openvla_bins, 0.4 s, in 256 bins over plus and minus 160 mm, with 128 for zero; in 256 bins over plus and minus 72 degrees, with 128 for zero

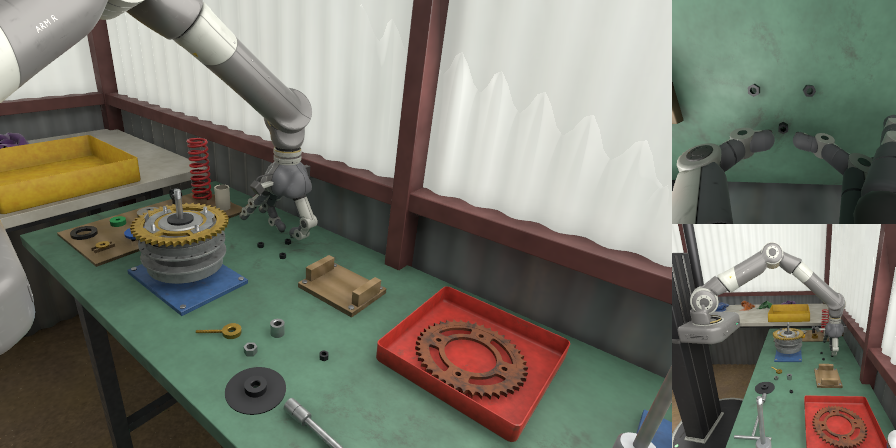R -114 20 1035, -5 90 43, -75 -32 58, 22, tips 0 -24 158, 30 125 157, 0 21 160, -30 125 157. Base. Camera 1243, 5 -90 -44

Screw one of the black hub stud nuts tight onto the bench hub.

127 141 134 128 128 128 36 128 128 128 128 128 128 128 128 128 128 128 128 128 128 128
